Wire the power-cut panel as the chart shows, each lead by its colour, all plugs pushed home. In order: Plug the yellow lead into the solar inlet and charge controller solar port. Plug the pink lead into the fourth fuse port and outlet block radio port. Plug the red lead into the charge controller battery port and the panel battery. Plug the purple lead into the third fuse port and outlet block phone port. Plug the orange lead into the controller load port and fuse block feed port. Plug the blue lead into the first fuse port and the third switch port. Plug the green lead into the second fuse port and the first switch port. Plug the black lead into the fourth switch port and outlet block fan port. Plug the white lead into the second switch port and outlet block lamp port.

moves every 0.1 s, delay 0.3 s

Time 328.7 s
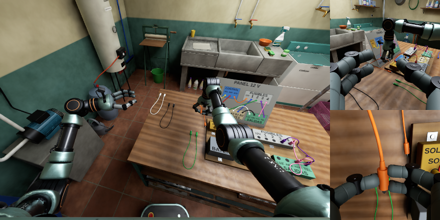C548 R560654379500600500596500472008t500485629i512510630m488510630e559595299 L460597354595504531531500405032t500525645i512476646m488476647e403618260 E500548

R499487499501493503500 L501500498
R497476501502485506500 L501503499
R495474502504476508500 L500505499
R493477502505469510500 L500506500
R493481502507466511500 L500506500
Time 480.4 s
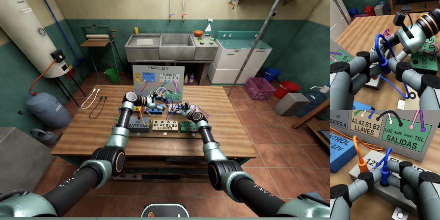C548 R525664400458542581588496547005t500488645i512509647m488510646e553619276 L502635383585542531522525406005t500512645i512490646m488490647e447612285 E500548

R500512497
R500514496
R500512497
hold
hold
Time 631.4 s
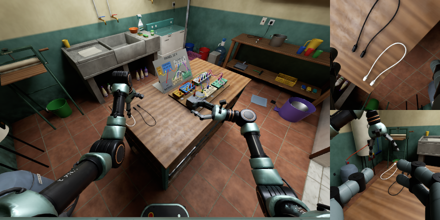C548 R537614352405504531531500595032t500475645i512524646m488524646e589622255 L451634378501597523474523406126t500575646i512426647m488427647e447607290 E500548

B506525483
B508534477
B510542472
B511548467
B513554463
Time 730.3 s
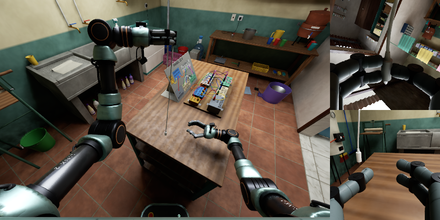C548 R538657352405504531531500595032t500475645i512524647m488524647e579623261 L508536363598509517481534592008t500515629i512490630m488490630e449591301 E500548

hold
hold
hold
hold
hold
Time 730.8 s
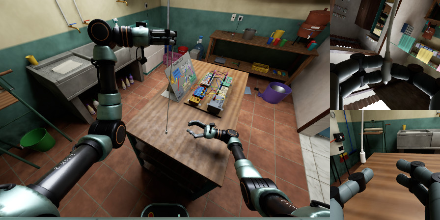C548 R538657352405504531531500595032t500475645i512524647m488524647e579623261 L508536363598509517481534592008t500515629i512490630m488490630e449591301 E500548

hold
hold
hold
hold
hold
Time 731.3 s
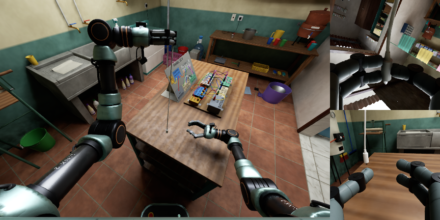C548 R538657352405504531531500595032t500475645i512524647m488524647e579623261 L508536363598509517481534592008t500515629i512490630m488490630e449591301 E500548

hold
hold
hold
hold
hold
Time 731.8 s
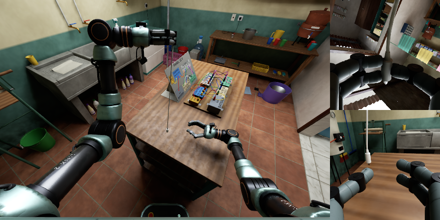C548 R538657352405504531531500595032t500475645i512524647m488524647e579623261 L508536363598509517481534592008t500515629i512490630m488490630e449591301 E500548

hold
hold
hold
hold
hold
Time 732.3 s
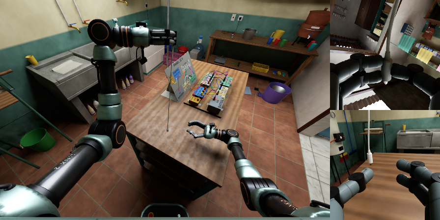C548 R538657352405504531531500595032t500475645i512524647m488524647e579623261 L508536363598509517481534592008t500515629i512490630m488490630e449591301 E500548

hold
hold
hold
hold
hold
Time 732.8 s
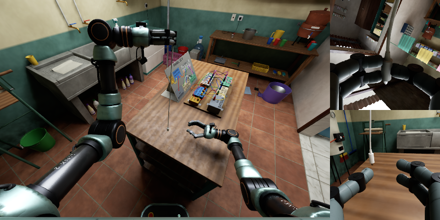C548 R538657352405504531531500595032t500475645i512524647m488524647e579623261 L508536363598509517481534592008t500515629i512490630m488490630e449591301 E500548

hold
hold
hold
hold
hold
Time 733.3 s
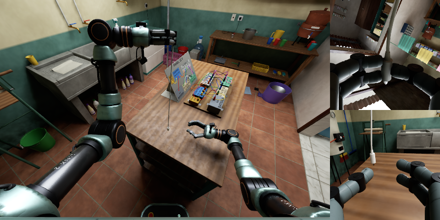C548 R538657352405504531531500595032t500475645i512524647m488524647e579623261 L508536363598509517481534592008t500515629i512490630m488490630e449591301 E500548

hold
hold
hold
hold
hold
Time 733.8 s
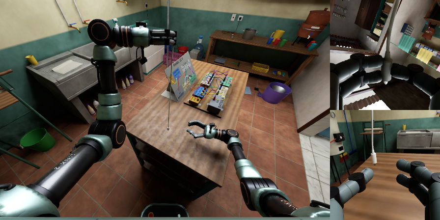C548 R538657352405504531531500595032t500475645i512524647m488524647e579623261 L508536363598509517481534592008t500515629i512490630m488490630e449591301 E500548

hold
hold
hold
hold
hold
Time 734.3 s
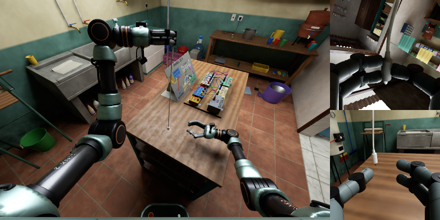C548 R538657352405504531531500595032t500475645i512524647m488524647e579623261 L508536363598509517481534592008t500515629i512490630m488490630e449591301 E500548

R485500496497498495500
R468501495495497489500
R451499497495498484500
R446498501496501482500
R454498504497503486500
R468500506499503493500
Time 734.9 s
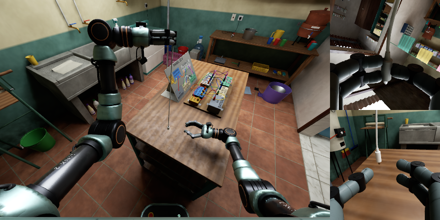C548 R529658351405515528529501596032t500475645i512524647m488524647e573626258 L508536363598509517481534592008t500515629i512490630m488490630e449591301 E500548

R485501503
R496500500
R500499499
hold
hold
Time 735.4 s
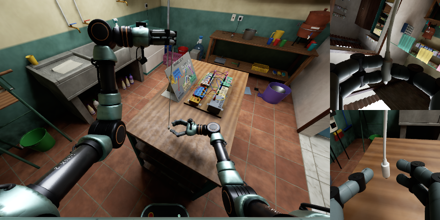C548 R512659353410531530532499595032t500475645i512524647m488524647e563628256 L508536363598509517481534592008t500515629i512490630m488490630e450591301 E500548

hold
hold
R499499499
hold
hold
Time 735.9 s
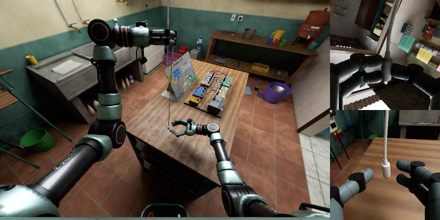C548 R512659353410531530532499595032t500475645i512524647m488524647e562628256 L508536363598509517481534592008t500515629i512490630m488490630e449591301 E500548

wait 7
R491502504501499496500t500502500i500498500m500498500
R483506508502499494500t500505499i500496499m500495499
R486504507501499496500t500505500i500495500m500494500
R494501502t500504500i500495500m500495500
R499499499500500499500t500504500i500496500m500495500
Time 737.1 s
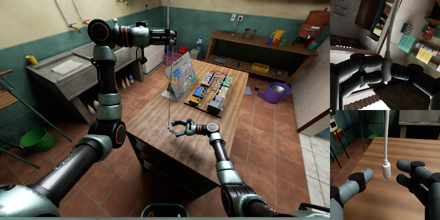C548 R510659354410533530531498595032t500475645i512524647m488524647e561628257 L508536363598509517481534592008t500515629i512490630m488490630e449591301 E500548

Rt500504500i500495500m500495500
Rt500504500i500495500m500495500
Rt500504500i500495500m500495500
Rt500504500i500495500m500495500
Rt500504500i500495500m500495500
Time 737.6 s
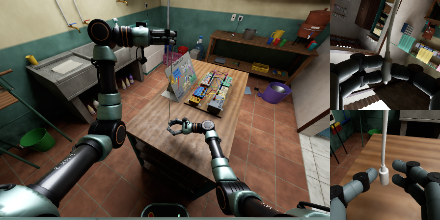C548 R507661356412536530530496595017t500482645i512517647m488516647e558627259 L508536363598509517481534592008t500515629i512490630m488490630e449591301 E500548

Rt500504500i500495500m500495500
Rt500499500i500495500m500500499
Rt500503499i500498499m500497499
Rt500508497i500496498m500494497
Rt500512495i500494497m500491497
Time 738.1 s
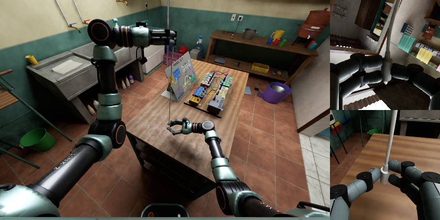C548 R507661356412536530530496595009t500486646i512511647m488511648e558627259 L508536363598509517481534592008t500515629i512490630m488490630e449591301 E500548

Rt500510496i500495497m500493497
Rt500510496i500493497m500492497
hold
Rm500491497
hold
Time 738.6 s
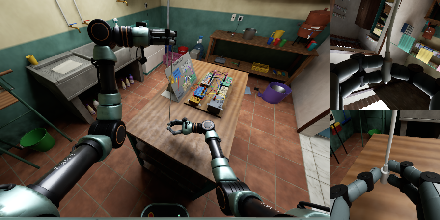C548 R507661356412536530530496595007t500487645i512510646m488511647e558627259 L508536363598509517481534592008t500515629i512490630m488490630e449591301 E500548

Rt500510496
Ri500492497
R503493501m500491496 L495506500498500499500
R507483504499501501500 L488519504493498498500
R511470508 L479534507488497498500
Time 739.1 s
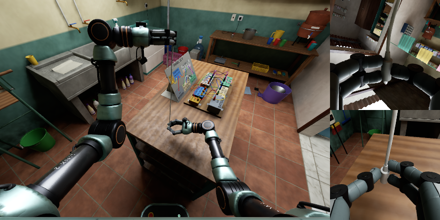C548 R507661356412536530530496595006t500487645i512510646m488510647e558627259 L508536363598509517481534592008t500515629i512490630m488490630e449591301 E500548

R513460510499501501500 L472545509484496497500
R512454509498500501500 L469552508480495496500
R510452508498500501500 L470555507477495496500
R507451506498500501500 L473555505476495496500
R505451505498500501500 L474557503475495495500i500510495m500512492
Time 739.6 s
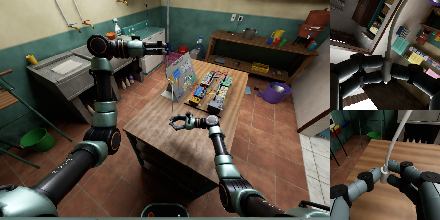C548 R511650359412535530532498595006t500487645i512510646m488510647e561626261 L500549367598509519479549584008t500515629i512490630m488490630e442599297 E500548

R503450503498499500500 L476558502473495495500
R500450502498499500500 L477558501471494494500
R498450501498500500500 L480559500469494493500
R496449500498500500500 L482561499467494493500
R493449499 L485561498465494493500
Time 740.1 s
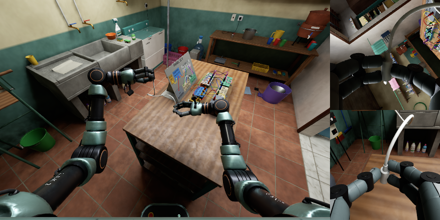C548 R515624363411536529531502595006t500487645i512510646m488510647e565623269 L486580370596511524478583551008t500515629i512490630m488490630e430611285 E500548

R491451498499500499500 L489558496465494492500
R490450498499500499500 L493558495465493491500
R489451497499500499500 L496556494465493492500
R487452496499501499500 L501554492465494492500
R485452495 L506552490466495491500
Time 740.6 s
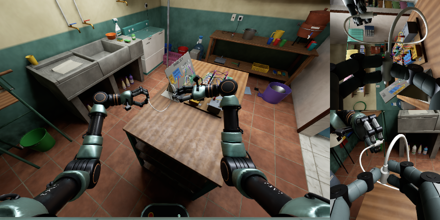C548 R512598363412538528532505595006t500487645i512510646m488510647e564616279 L477613370595514527489599490008t500515629i512490630m488490630e425618275 E500548

R484452493499501500500 L511551488465495491500
R483453492499501499500 L515549486465496491500
R485460492 L516541486469497493500
R488470494 L514529488477498495500
R493481495 L509517492486498497500
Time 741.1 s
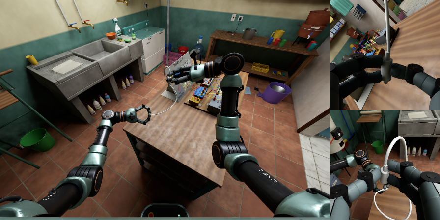C548 R505572362413540528533506594006t500487645i512510646m488510647e556606290 L478643366595516527508572431008t500515629i512490630m488490630e428621271 E500548

R497492497 L504506496495499499500
R500497498501501500500
hold
hold
L500499499500500500500t500492496i500508497m500508496
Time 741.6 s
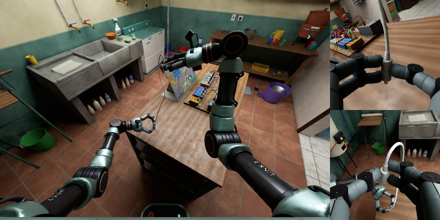C548 R499559359413541528534507594006t500487645i512510646m488510647e549599296 L484657361595517525516542411008t500515629i512490630m488490630e432622271 E500548

Lt500499506i500496509m500497508
Lt500524519i500469519m500470520
Lt500549518i500451519m500451520
Lt500556510i500447509m500444509
Lt500538500i500463499m500462499
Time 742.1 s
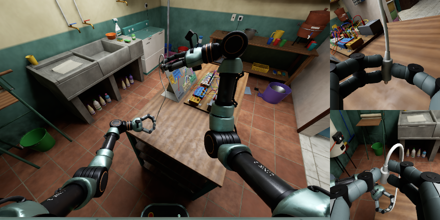C548 R499559359413541529534506594006t500487645i512510646m488510647e549599296 L484657361595517525516542411009t500515630i512489632m488490631e432622271 E500548

Li500480496m500480496
Lt500507498i500490497m500490497
Lt500504499
L497499497498500499500t500493500i500504499m500505499
L489499494494499496500t500489499i500511499m500511499
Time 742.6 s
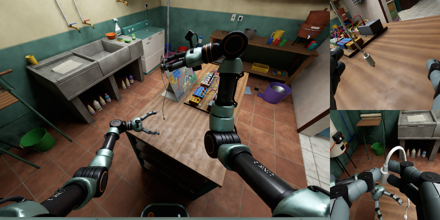C548 R499559359413541529534506594006t500487645i512510646m488510647e549599296 L484657361595517525516542411123t500571647i512431649m488431648e432622271 E500548

L479499491490497494500t500489499
L469499487486496491500t500491499i500510499m500510499
L464498485484496489500t500493500i500511500m500512500
L463497484483496489500t500494500i500512500m500513500
L466496485485496490500t500495500i500512500m500513500
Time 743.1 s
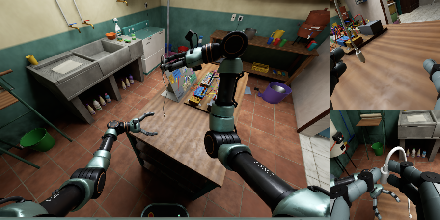C548 R499559359413541529534506594006t500487645i512510646m488510647e549599295 L479657360596514526520533408110t500564646i512437647m488437647e429622269 E500548

L475496489489497492500t500494500i500512500m500512500
L485497492493499494500t500493500i500512500m500512500
L494498496t500492500i500512500m500512500
Lt500492500i500512500m500512500
Lt500491500i500512500m500512500
